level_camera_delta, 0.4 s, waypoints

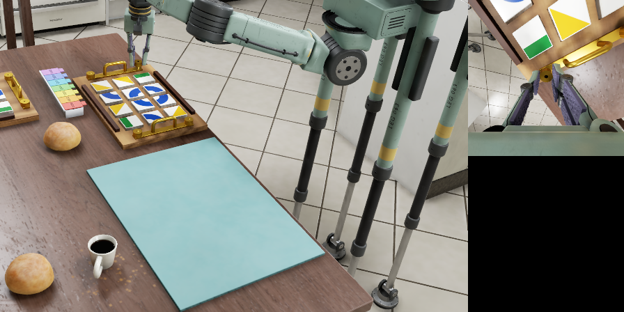R -183 929 1730, 0 100 0, -100 0 -4, 22. Base. Camera 986, 7 59 81, 99 -11 0

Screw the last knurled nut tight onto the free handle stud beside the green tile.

R500507500500500500495 B500500500
